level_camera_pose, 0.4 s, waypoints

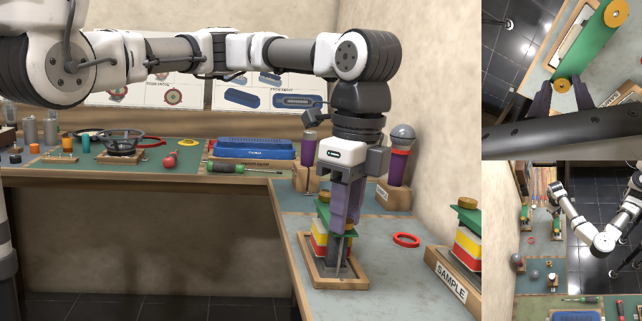R 159 229 499, 0 100 0, 67 0 74, 33. Base. Camera 329, 1 29 96, 100 -5 0
R540557375500600500567500574033 B500500500

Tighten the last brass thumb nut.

R540557375500600500480500598033
